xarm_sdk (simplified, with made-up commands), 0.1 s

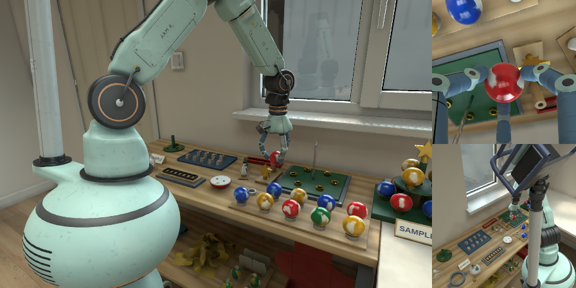R 401 -238 121, 0 0 -100, 73 68 0, 44, tips 0 -30 146, 26 16 147, -26 15 146. Base. Camera -394 -516 450, 79 52 -32, 54 -84 -4
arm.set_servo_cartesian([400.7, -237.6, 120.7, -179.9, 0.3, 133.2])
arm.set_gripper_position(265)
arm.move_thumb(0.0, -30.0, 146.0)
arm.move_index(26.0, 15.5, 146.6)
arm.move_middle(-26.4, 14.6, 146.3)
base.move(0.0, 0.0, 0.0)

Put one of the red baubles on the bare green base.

arm.set_servo_cartesian([444.6, -258.6, 122.2, -180.3, 0.6, 124.6])
arm.set_gripper_position(176)
arm.move_thumb(0.0, -18.0, 141.8)
arm.move_index(8.3, 5.4, 139.3)
arm.move_middle(-10.4, 6.0, 140.1)
base.move(-0.1, -0.1, 0.0)
